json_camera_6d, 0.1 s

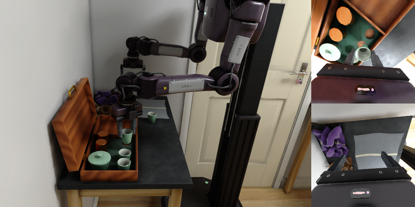R -134 -143 1387, -6 91 41, 99 2 10, 110. L -114 113 933, -6 91 42, 82 -19 54, 46. Base. Camera 600, 6 -91 -41
{"right": {"position": [-0.134, -0.143, 1.387], "rotation": [-0.083, -0.417, 0.905, 0.995, 0.022, 0.101], "gripper": 0.110}, "left": {"position": [-0.114, 0.113, 0.933], "rotation": [-0.570, -0.377, 0.730, 0.819, -0.193, 0.541], "gripper": 0.046}, "base": [0.000, 0.000, 0.000]}

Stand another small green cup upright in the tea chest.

{"right": {"position": [-0.134, -0.143, 1.387], "rotation": [-0.083, -0.416, 0.905, 0.995, 0.022, 0.101], "gripper": 0.110}, "left": {"position": [-0.118, 0.136, 0.936], "rotation": [-0.571, -0.376, 0.730, 0.818, -0.191, 0.542], "gripper": 0.041}, "base": [0.000, 0.000, 0.000]}
